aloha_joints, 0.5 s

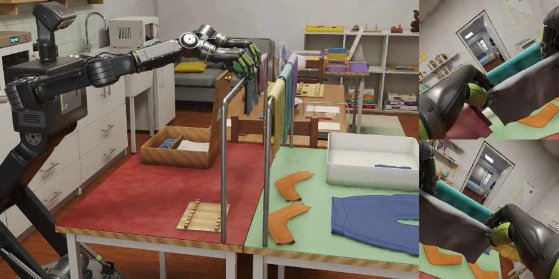R joints 107 7 -91 43 -123 45 -127, 781 -34 1202, 54 13 -83, 84 0 54, 12, tips 15 30 125, 23 57 127, 4 57 127, -13 57 123, -28 55 110. L joints 101 20 -75 53 51 -49 41, 778 135 1208, 54 -13 -83, -84 0 -55, 15, tips 15 -29 125, 21 -58 127, 4 -58 127, -13 -58 123, -28 -52 109. Torso joints 389. Base. Camera 1046 -1751 1527, -21 93 -30, 97 22 -1
[1.764, 0.352, -1.305, 0.930, 0.896, -0.849, 0.724, 0.15, 0.015, -0.029, 0.125, 0.021, -0.058, 0.127, 0.004, -0.058, 0.127, -0.013, -0.058, 0.123, -0.028, -0.052, 0.109, 1.876, 0.115, -1.592, 0.758, -2.141, 0.782, -2.223, 0.12, 0.015, 0.030, 0.125, 0.023, 0.057, 0.127, 0.004, 0.057, 0.127, -0.013, 0.057, 0.123, -0.028, 0.055, 0.110, 0.389, 0.000, 0.000, 0.000]

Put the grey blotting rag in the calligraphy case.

[1.777, 0.372, -1.299, 0.977, 0.891, -0.883, 0.745, 0.00, 0.016, -0.047, 0.120, 0.020, -0.045, 0.122, 0.004, -0.049, 0.123, -0.012, -0.053, 0.121, -0.028, -0.051, 0.110, 1.901, 0.135, -1.590, 0.808, -2.146, 0.815, -2.196, 0.00, 0.016, 0.050, 0.119, 0.021, 0.044, 0.123, 0.004, 0.050, 0.123, -0.012, 0.053, 0.121, -0.027, 0.053, 0.109, 0.389, 0.000, 0.000, 0.000]
